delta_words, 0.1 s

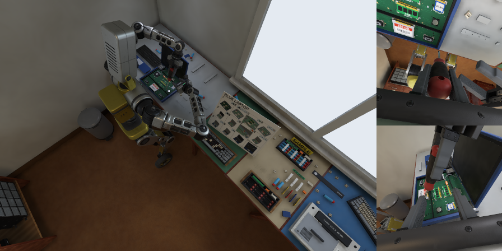R -108 1060 834, -57 38 73, 79 1 61, 51. L -151 1040 891, -35 85 -39, 74 -1 -68, 31. Base. Camera 1268, -2 91 41, 100 2 0

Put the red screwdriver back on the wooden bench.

R right 0 L left 3 down 3 near 1 tipnear 2 ccw 17 tipleft 2 close 9 B500500500
